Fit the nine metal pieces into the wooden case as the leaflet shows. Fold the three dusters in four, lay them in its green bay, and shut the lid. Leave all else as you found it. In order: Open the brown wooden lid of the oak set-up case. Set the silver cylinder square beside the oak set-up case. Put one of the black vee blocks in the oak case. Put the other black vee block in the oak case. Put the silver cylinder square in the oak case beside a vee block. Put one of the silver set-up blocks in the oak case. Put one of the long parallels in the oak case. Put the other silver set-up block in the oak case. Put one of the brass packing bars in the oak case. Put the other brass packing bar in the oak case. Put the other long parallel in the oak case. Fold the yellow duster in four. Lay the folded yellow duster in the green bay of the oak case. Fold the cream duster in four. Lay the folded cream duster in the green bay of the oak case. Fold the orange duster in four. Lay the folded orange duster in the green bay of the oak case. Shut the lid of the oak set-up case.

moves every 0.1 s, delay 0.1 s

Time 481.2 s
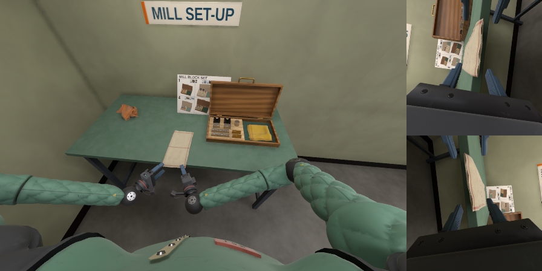C547 R470681351463517591493402516056e610639324 L442681354555517582490598486055e320589285 E503547

R499499505 L504499504
R499499504e495497505 L504499504
R499499504 L504499504
R498499505 L504499504
R498499505 L505499504
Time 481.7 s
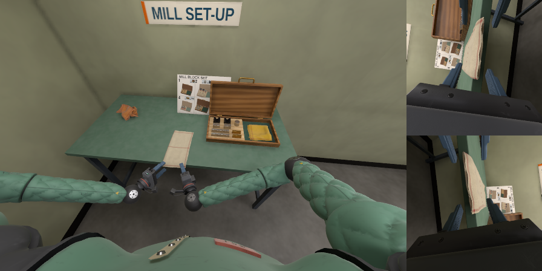C547 R469681354463518591493402516056e609638326 L443681357555517582490599486055e321590287 E503547

R499499504 L505499504
R499499504 L504499504
R499499505 L504498504
R499498505 L504498503
R499499504 L503499503
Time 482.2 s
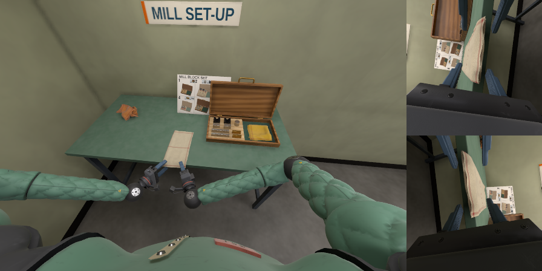C547 R468682357463517591493402516056e608638326 L445681359555517582491599486055e322591289 E503547

R499499502 L502499502
hold
hold
R501498499500501500489 L501499499500500500489
hold
R501498498500500501478 L502499499500500500478
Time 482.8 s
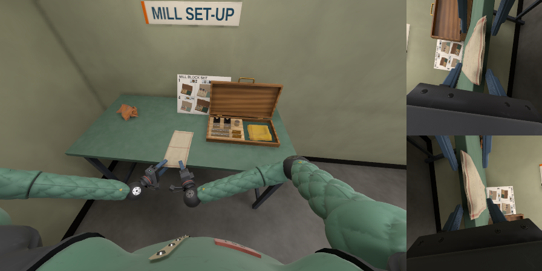C547 R467682358463518591493402516056e607638327 L446681360555517582491599486055e322592290 E503547

hold
R501499498500500500489 L501498498500500501490
R501499498
R500498497 L500498497
hold
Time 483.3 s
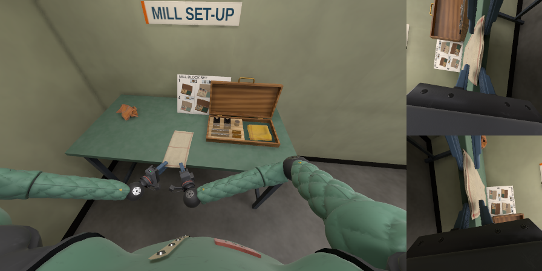C547 R467682358463518591493402516023e607638326 L446681360555518582490598485023e322592290 E503547

R501498498500500500491 L501499498500500500491
R501499499
hold
hold
R501499499501500501495 L501498499500501500494
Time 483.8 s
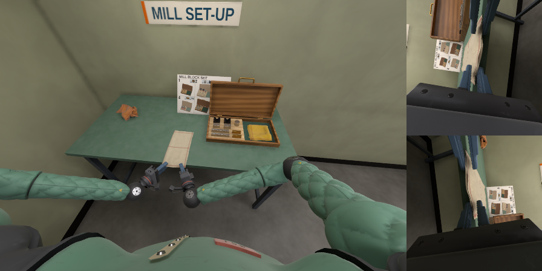C547 R467681357463518591493402516014e607639326 L446682359555518582490598485014e322592290 E503547

Re497498503
R501499499500500500500 L501498499500500500500
R501498499500500500497
L501499499
R501499499500500500505
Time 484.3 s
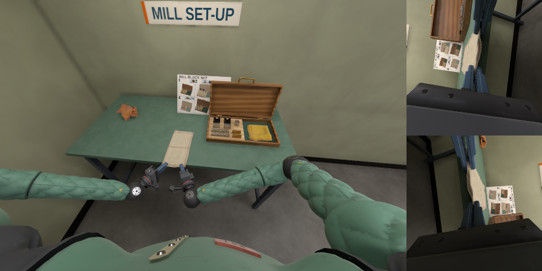C547 R467682357463517591494401516003e607638327 L446681359555518582490598485006e322591289 E503547

R501498499500500500495 L501499499500500500494
hold
hold
hold
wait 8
R500496499499500500500 L500496499499500500500
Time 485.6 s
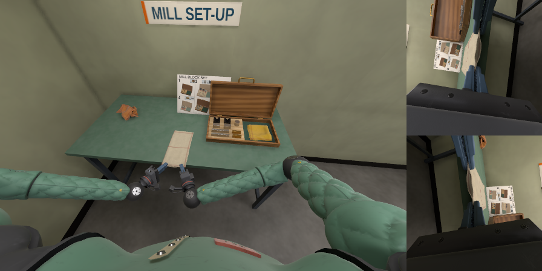C547 R467681357463517591494401516003e607638327 L446682359555518582490598485003e322592290 E503547

R500494500497500500500 L500493499497500500500
R501490500494500500500 L501489500495500501500e497489501
R501487501493500501500 L501486501493500501500e496486500
R501483501491500501500 L502483501491500501500e494483498
R501481501490500501500 L501481501490500501500e494483496
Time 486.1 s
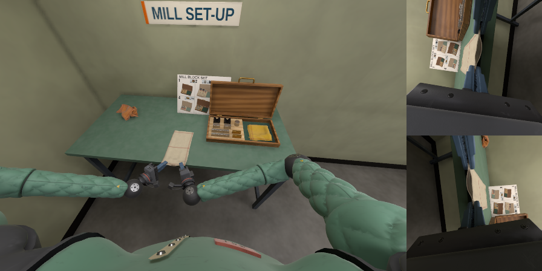C547 R467678358463525590494403524003e608636328 L446678360555525580489597477003e321588289 E503547

R501479502489500501500 L501480502489500502500e494481497
R501481502489500502500 L502481502489500502500e494481498
R501480504489500502500 L502479504489500501500e496481500
R502480506489500501500 L502480505489500501500e497481502
R502479507489500501500 L502480507489500501500e498481504
